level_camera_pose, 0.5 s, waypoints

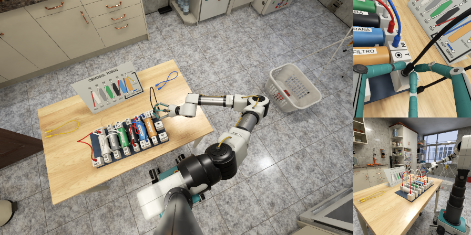R -156 1031 447, -79 56 25, 32 3 95, 14, tips 0 -20 199, 8 6 196, -6 6 196. Base. Camera 1122, 0 93 36, 100 0 0
R461758362421556525532503595014t500500500i500500500m500500500 B500500500

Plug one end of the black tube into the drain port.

R460751360456589514532501595017t500502500i503501501m495502501
